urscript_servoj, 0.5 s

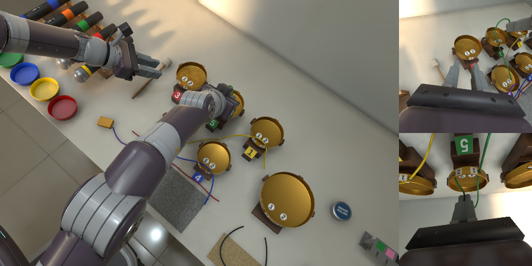R joints -15 71 -6 51 -24 20 24, 770 -28 135, 72 5 -69, -15 99 -8, 3. L joints 12 41 25 73 100 34 52, 678 191 130, 71 -41 -57, -50 -87 1, 30. Torso joints 665. Camera 401 -199 749, 34 22 -91, 71 -69 10
servoj([-0.2652, 1.2330, -0.1094, 0.8971, -0.4137, 0.3527, 0.4102]) # right
rq_move(248) # right
servoj([0.2031, 0.7140, 0.4411, 1.2722, 1.7376, 0.5903, 0.9074]) # left
rq_move(174) # left
set_torso([0.665])

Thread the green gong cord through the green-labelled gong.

servoj([-0.2596, 1.2619, -0.0797, 0.8946, -0.4700, 0.3044, 0.4678]) # right
rq_move(255) # right
